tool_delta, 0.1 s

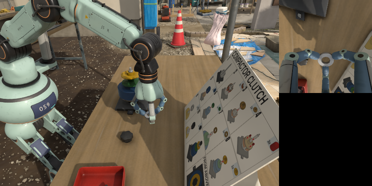R 12 422 522, 1 100 0, 91 -1 -42, 36, tips 0 -25 132, 23 14 132, -23 13 132. Base. Camera 480, -3 52 85, 100 6 0

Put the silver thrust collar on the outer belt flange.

R502497447500500497485t500505498i494496497m506496497
